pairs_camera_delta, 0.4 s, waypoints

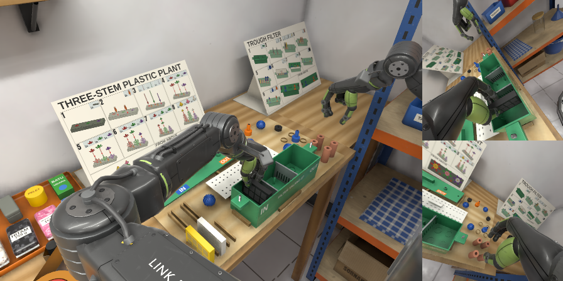R 352 -69 817, 0 80 60, -54 -50 67, 32, tips 15 23 125, 24 71 125, 6 70 126, -10 40 66, -22 39 59. L 103 98 728, 1 81 59, -71 43 -57, 9, tips 15 -34 124, 24 -57 125, 6 -58 125, -10 -42 56, -22 -42 51. Base. Camera 614, 0 -80 -60

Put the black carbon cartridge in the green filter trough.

R: position x=+0 y=+0 z=+0 grip=+1 thumb thumb_x=+0 thumb_y=+0 thumb_z=+0 index index_x=+0 index_y=+1 index_z=+0 middle middle_x=+0 middle_y=+0 middle_z=+0 ring ring_x=+0 ring_y=+0 ring_z=+0 little little_x=+0 little_y=+0 little_z=+0 | L: position x=+0 y=+2 z=+2 rotation rx=+0.1 ry=+0.0 rz=+0.0 grip=-9 thumb thumb_x=+1 thumb_y=-15 thumb_z=-4 index index_x=-2 index_y=+7 index_z=-2 middle middle_x=-1 middle_y=+5 middle_z=-2 ring ring_x=+0 ring_y=+1 ring_z=+1 little little_x=+1 little_y=+0 little_z=+1 | base forward=+0 left=+0 turn_left=+0.0
